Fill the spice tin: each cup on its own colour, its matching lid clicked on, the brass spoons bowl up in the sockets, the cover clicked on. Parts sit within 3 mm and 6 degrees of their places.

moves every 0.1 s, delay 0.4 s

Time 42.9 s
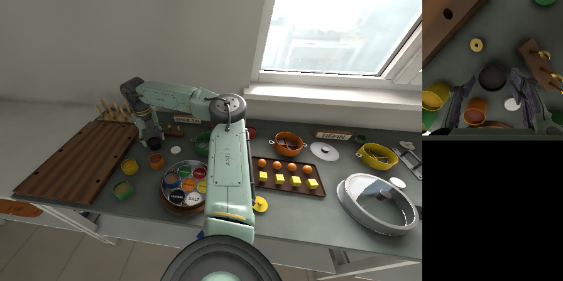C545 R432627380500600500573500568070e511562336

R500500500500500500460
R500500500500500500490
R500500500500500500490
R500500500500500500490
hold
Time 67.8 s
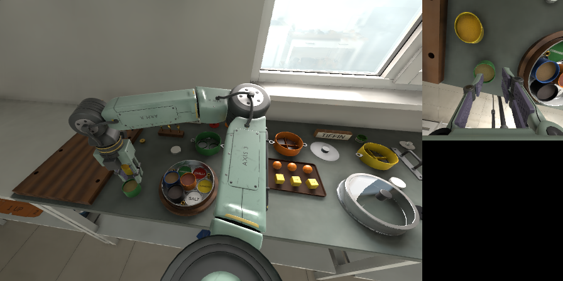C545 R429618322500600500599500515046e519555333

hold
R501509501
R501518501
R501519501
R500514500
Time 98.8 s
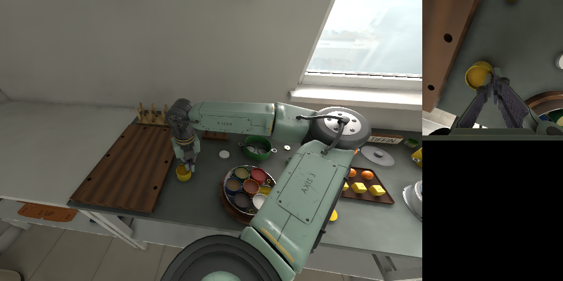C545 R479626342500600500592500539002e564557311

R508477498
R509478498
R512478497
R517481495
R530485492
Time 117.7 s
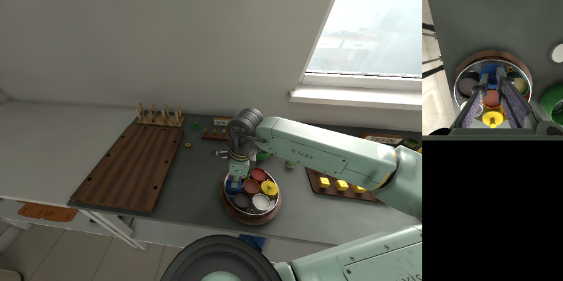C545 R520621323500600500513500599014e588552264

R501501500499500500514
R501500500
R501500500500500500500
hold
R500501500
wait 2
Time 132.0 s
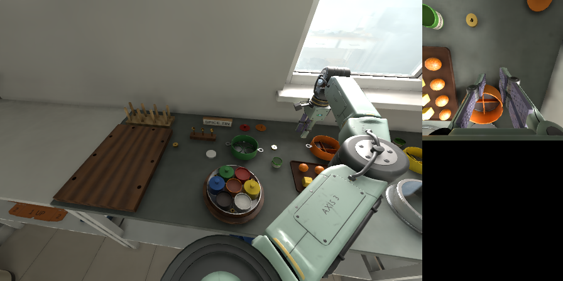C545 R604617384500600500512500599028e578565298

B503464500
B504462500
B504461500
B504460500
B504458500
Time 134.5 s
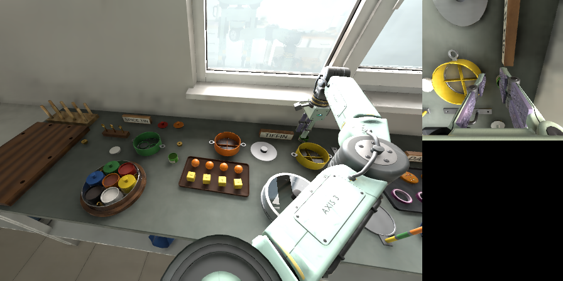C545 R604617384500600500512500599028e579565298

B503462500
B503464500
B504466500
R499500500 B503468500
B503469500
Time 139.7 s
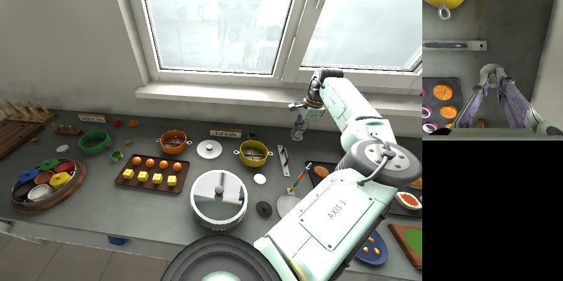C545 R596616382500600500512500599014e579563293

R452496473
R452496473
R452497473
R453497474
R452498473
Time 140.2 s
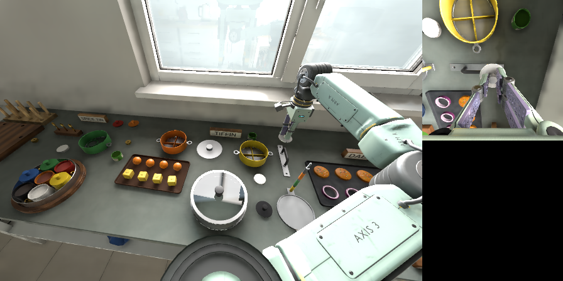C545 R574610370501600501512499599014e585557280

R452498473
R451498473
R453498474
R453499473
R452499473
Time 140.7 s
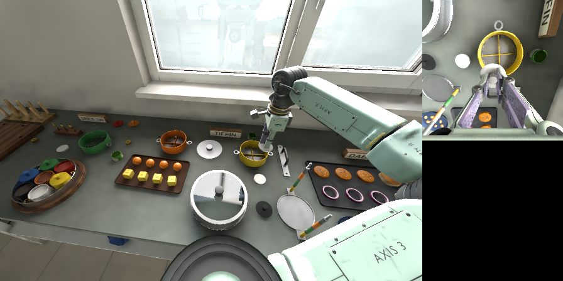C545 R549608355501600501512499599014e586553272

R452500474
R452500473
R451500473e496506519
R451500473e494508524
R451501474
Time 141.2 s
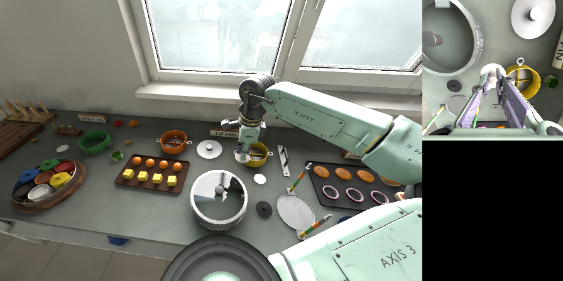C545 R524608340501600501512499599014e584548273

R452501473
R452502473e484503535
R453502474e481505539
R453503474e475505542
R451502473e468503545
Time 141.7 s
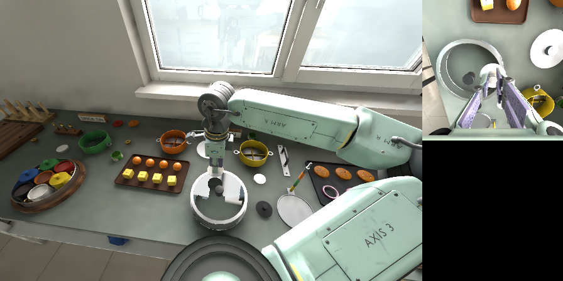C545 R499608326501600501512499599014e579546284

R452503473e463499543
R453503474e458503544
R456504475e456501539
R465503480e462498529
R476502486e472502520
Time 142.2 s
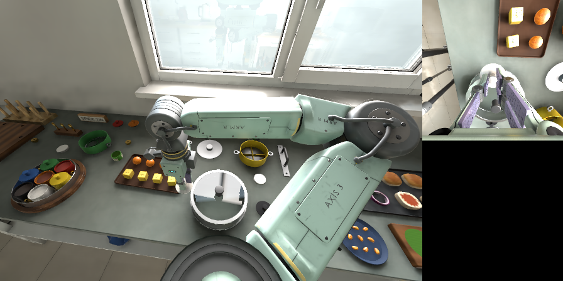C545 R474609311501600501512499599014e564547307

R487501493e486505511
Re496504504
hold
hold
B500501500
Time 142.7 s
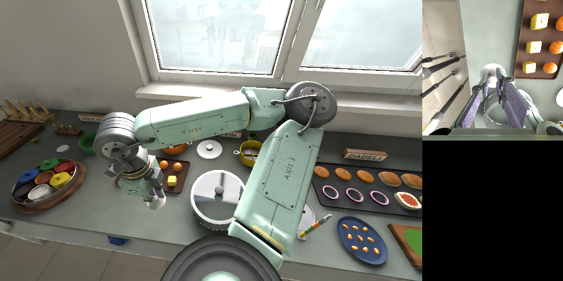C545 R458611302501600500512499599014e546548321

B500504500
B500508500
B500512500
B499516500
B499519500
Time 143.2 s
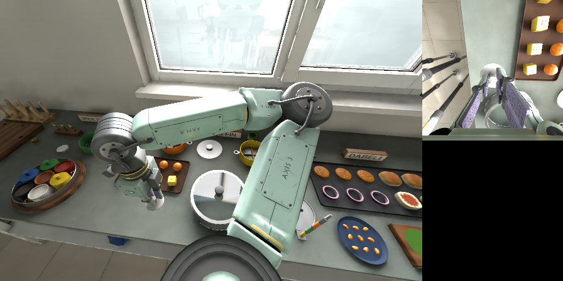C545 R458611302500600500512500599014e546548321

B499523500
B500527500
B499531501
B499534501
B499535500
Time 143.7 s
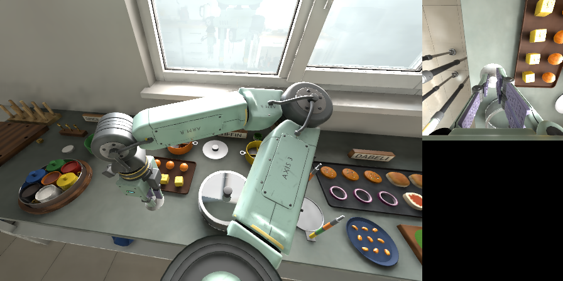C545 R458611302500600500512500599014e546548321

B499538500
B499540500
B499542500
B499543500
B499543501
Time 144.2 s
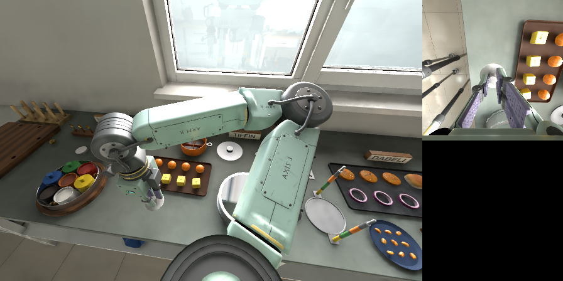C545 R458611302500600500512500599014e546548321

B499544501
B499546500
B498545500
B498544500
B499544501
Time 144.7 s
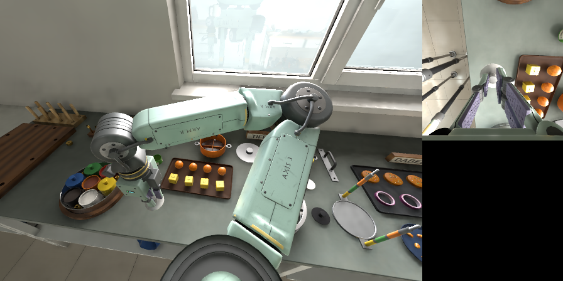C545 R458611302500600500512500599014e546548321

B499542501
B499541500
B499538500
B499536500
B499533500
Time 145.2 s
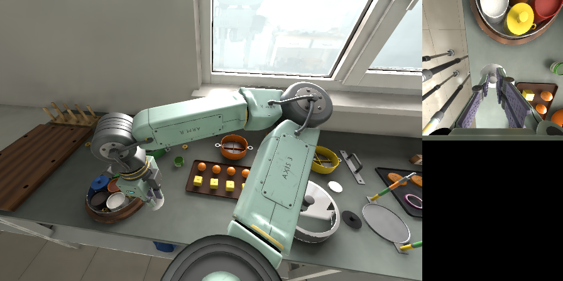C545 R458611302500600500512500599014e546548321

B499531500
B499527501
B499524501
B500521500
B500517500
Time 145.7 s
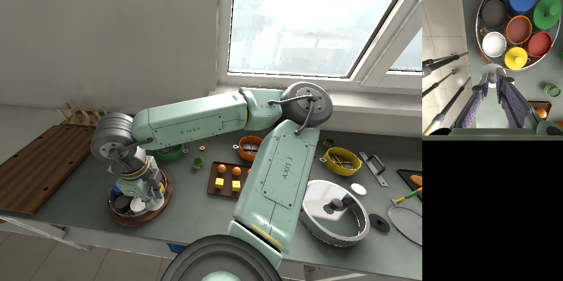C545 R458611302500600500512500599014e546548321

B500513500
B500509500
B500505500
hold
hold
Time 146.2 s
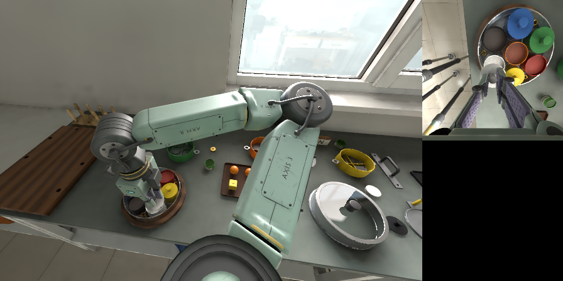C545 R458611302500600500512500599014e546548321

hold
hold
hold
R500506502
R499513504
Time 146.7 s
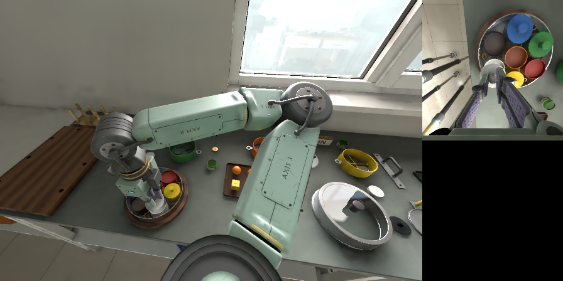C545 R458611302500600500512500599014e546548321

R499516503
R500513501500501500500
R500510500
R500508500
R500508501
R500509500
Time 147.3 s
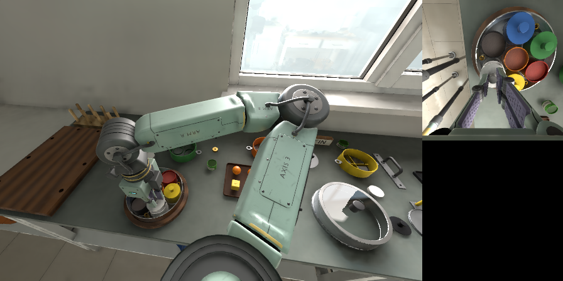C545 R458616303500600500512500599014e546550322

R500509500
R500510500
hold
R500506500
hold
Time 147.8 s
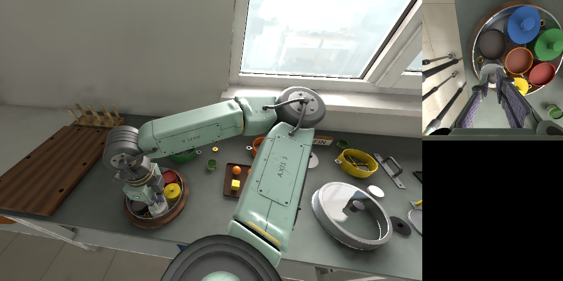C545 R457620303500600500513500599014e545552323

hold
R500502500
R500499500500499500514
R500498500
R500499500500500500500
hold
R500500500
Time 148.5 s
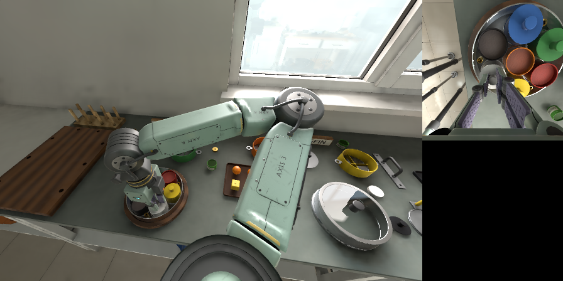C545 R457621303500600500513500599015e545552323

hold
hold
R501490500
R504480501
R515477505
R527481510
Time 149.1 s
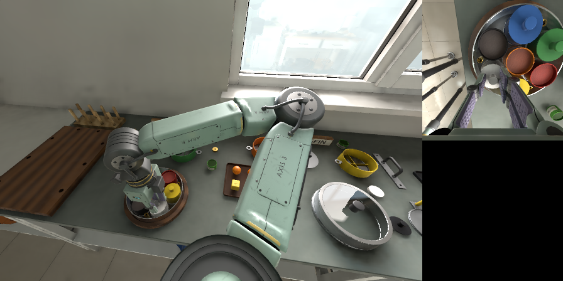C545 R458620303500600500513500599028e545552323

R540488513
R548494515
R553497515
R555497515
R555497513e540525453
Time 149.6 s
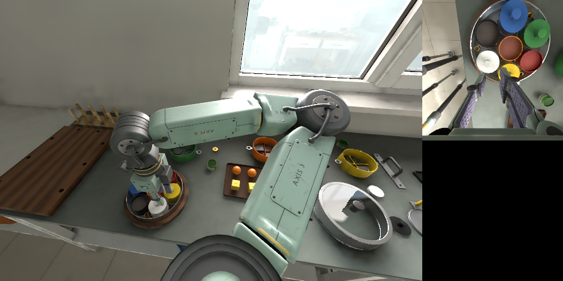C545 R468611307500600500513500599028e559552314

R554497512e534513448
R555498511e529503442
R555498509e523495440
R555498507e517495441
R555498506e512492443
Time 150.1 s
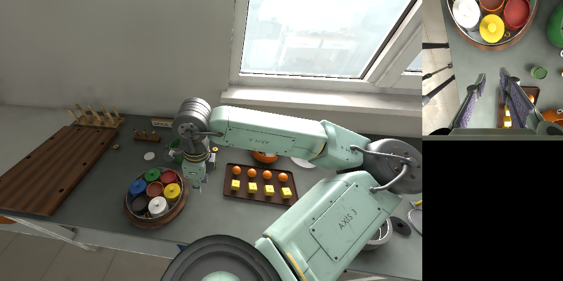C545 R497609314499600500513500599028e583563288

R555499505e507493447
R557498504e505501453
R556499502e502500457
R556499501e498494460
R554499499e498499466
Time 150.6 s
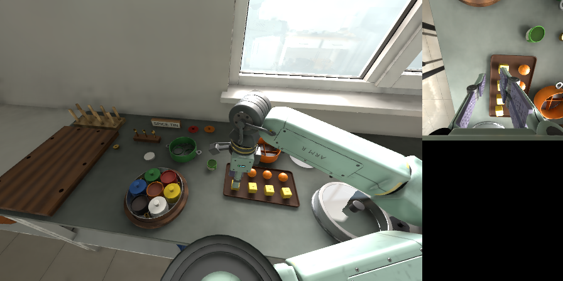C545 R526608318499600500513500599028e591561257

R555500498e496496469
R556501496e494491470
R556500495e495495475
R554500493
R555501492
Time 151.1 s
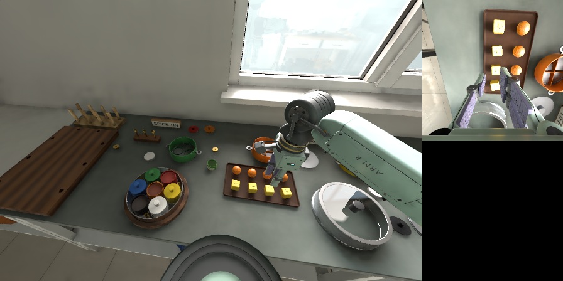C545 R556608318499600500513500599028e591561236

R555501490
R553501489
R553502488
R552503487e495490491
R552502485e495487493
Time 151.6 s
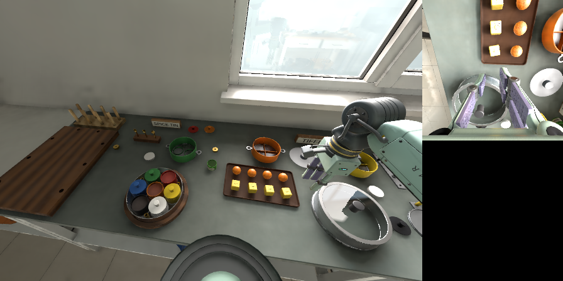C545 R585608314499600500513500599028e589562225

R553502483e498495496
R552505483
R551509482
R550513481
R549515480
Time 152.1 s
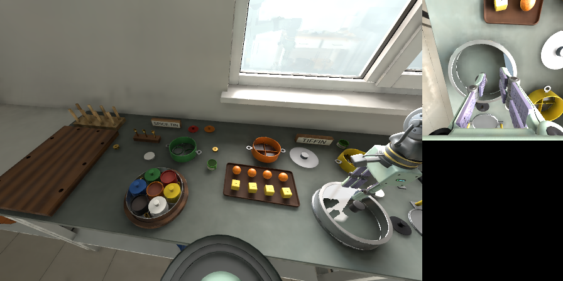C545 R614609307499600500513500599028e588560221

R545518481
R542521481
R531520486
R521517491
R510510497
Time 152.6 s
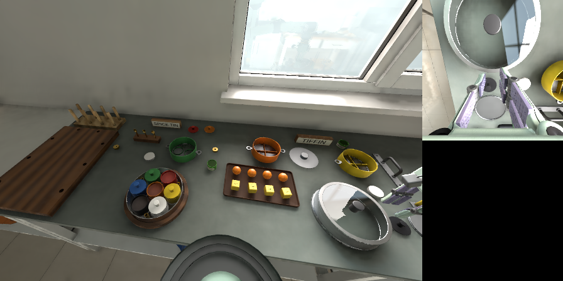C545 R641616296499600500513500599028e589565223

hold
hold
hold
R500510503
R501520505
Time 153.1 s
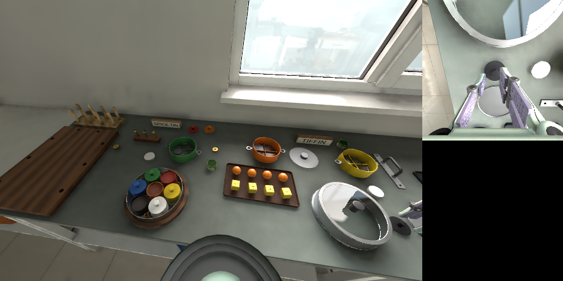C545 R651623291500600500513500599028e590569225

R501521505
R500514502
R500508500
R500506499
hold
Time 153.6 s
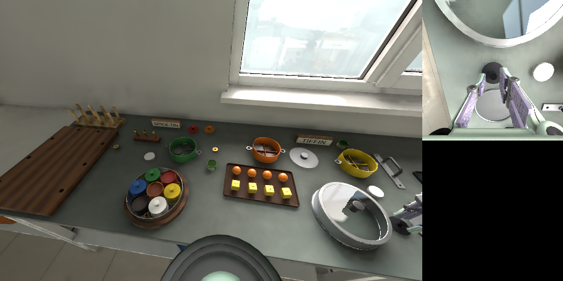C545 R651629293500600500513500599028e591572225

hold
R500500500500500499472
hold
R500500500
hold
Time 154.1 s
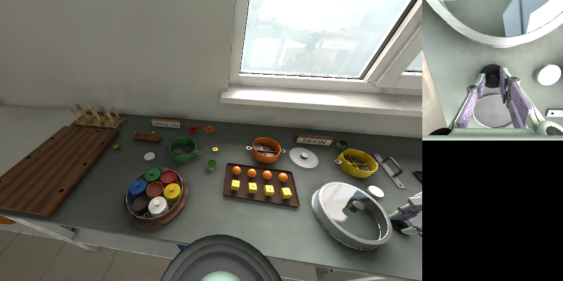C545 R651631293500600500513500599028e591573225

hold
hold
hold
hold
R498491501
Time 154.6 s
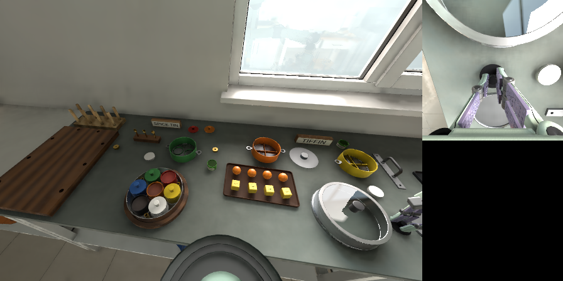C545 R651632293501600500513500599014e591573225

R497483501
R495477501
R493476502
R491476503
R488476504
R478477507
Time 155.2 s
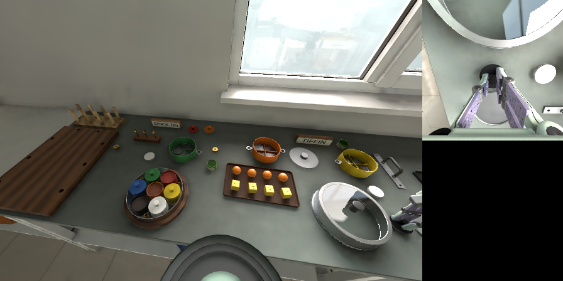C545 R650627293501600500513500599014e590570224

R467478510
R456481512
R450485513
R447488513
R445491513
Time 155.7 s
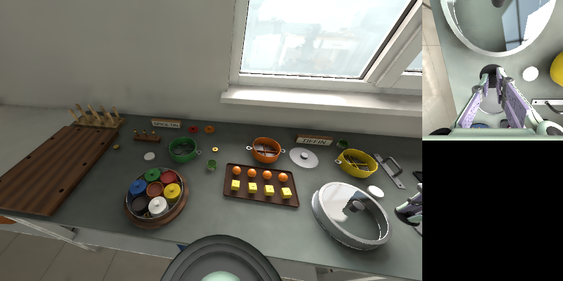C545 R641614296501600500513500599014e589563222

R445494513
R444496512
R445498511
R443499511500500502500
R444499511
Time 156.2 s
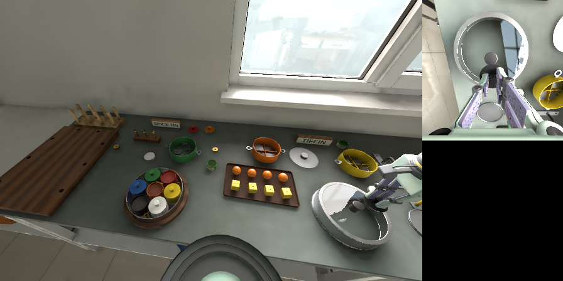C545 R614607302502600500513500599014e586559217

R444500510
R444500509
R442500508
R443500507
R445500506
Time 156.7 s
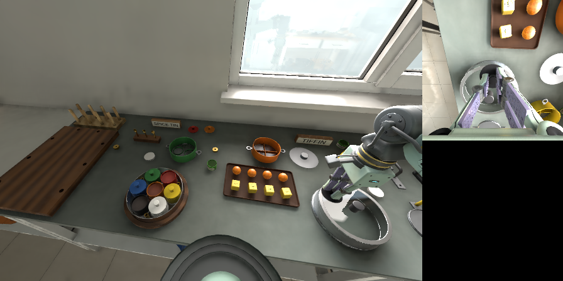C545 R585606308501600500513500599014e586555218

R443500505
R444500505
R442501504e504493536
R442501504e505500543
R443502503e503498547
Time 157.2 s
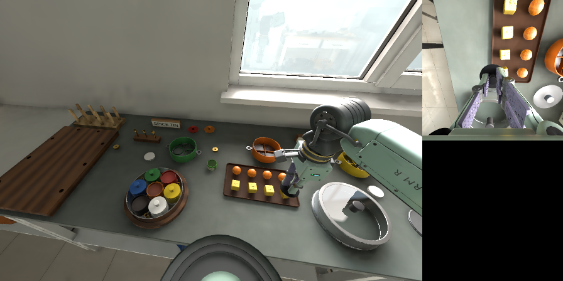C545 R555606311501600500513500599014e587550228

R443502502e501501553
R442502501e497499558
R444502500e492503563
R443502499e485499565
R442502499e479502569
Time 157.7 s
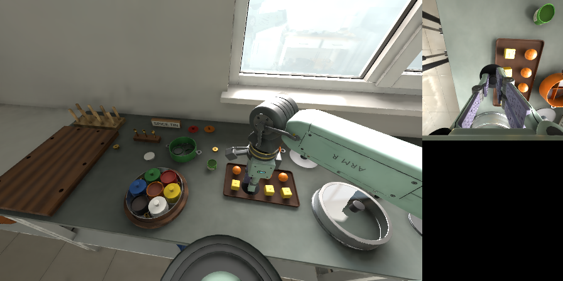C545 R525607312501600500513500599014e588547251

R442503498e472506572
R442503497e465505570
R443503496e458504565
R443503495e451502560
R443504494e447506556
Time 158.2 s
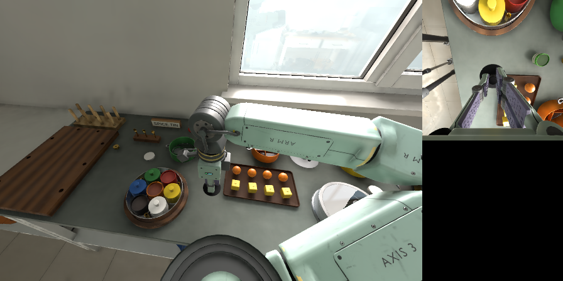C545 R495608311501600500513500599014e578546287

R443504494e443507550
R444504493e441501540
R447504493e444495529
R458503494e454503522
R471502496e468513518
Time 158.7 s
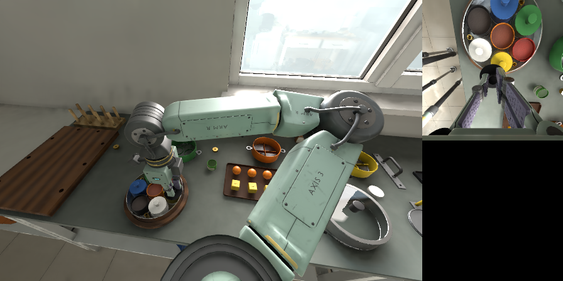C545 R465610308501600500513500599014e551548318

R485501499e484512510
R495501500
hold
hold
R500506501
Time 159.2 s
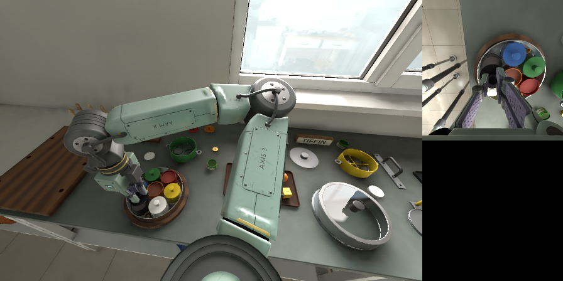C545 R443611305501600500513500599014e529551329

R500512500
R500515500
R501513500
R500510500
R500508500
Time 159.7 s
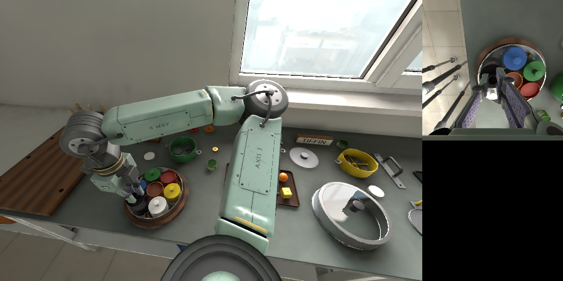C545 R442613305500600500513500599014e529552330

R500508500
R500509500
R500509500
R500511500
R500509500
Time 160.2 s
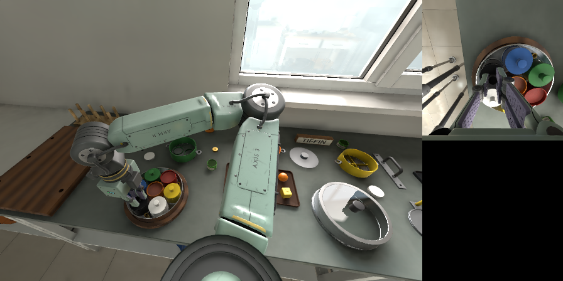C545 R442619305500600500513500599014e529554330

hold
hold
R500504500
R500500500499500500514
hold
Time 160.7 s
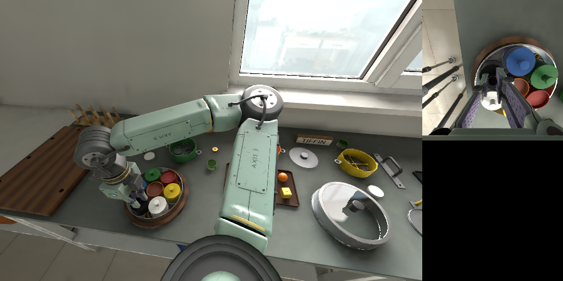C545 R442621305500600500513500599014e528554331

R500500500
hold
hold
hold
R501491501
R501482504
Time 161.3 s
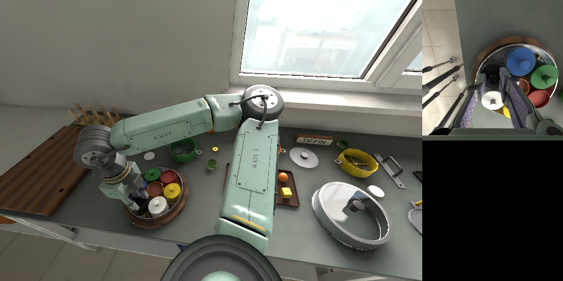C545 R442620305500600500513500599028e529554331

R504478513
R508481524
R512487536
R515494545
R517497551
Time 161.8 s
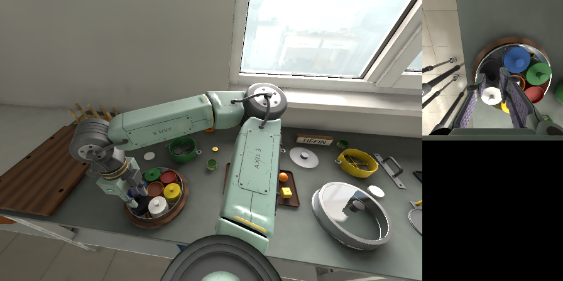C545 R443614307500600500513500599028e531552329

R517499551
R516500550e512510498
R516500549e508510499
R516501550
R517502551
